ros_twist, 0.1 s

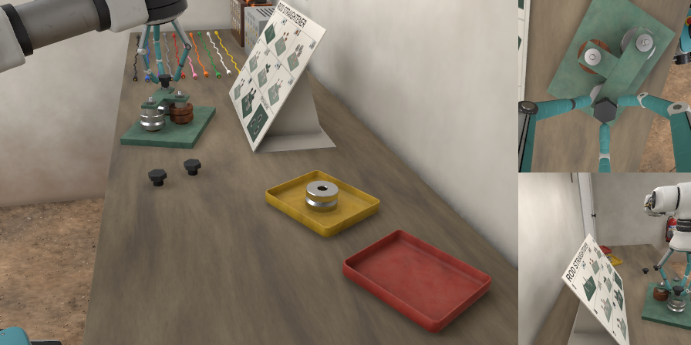R 602 100 113, 0 0 -100, -72 70 0, 43, tips 0 -28 200, 24 14 199, -24 14 199. Base. Camera 72 -1002 465, 53 71 -46, 80 -60 0

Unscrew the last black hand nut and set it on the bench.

twist: {linear: {x: -0.004, y: 0.001, z: 0.000}, angular: {x: 0.00, y: 0.00, z: -1.29}}
gripper: {position: 0.043}
thumb: {thumb_x: 0.000, thumb_y: 0.015, thumb_z: 0.000}
index: {index_x: 0.000, index_y: 0.000, index_z: 0.000}
middle: {middle_x: 0.000, middle_y: 0.000, middle_z: 0.000}
cmd_vel: {linear: {x: 0.000, y: 0.000}, angular: {z: 0.00}}
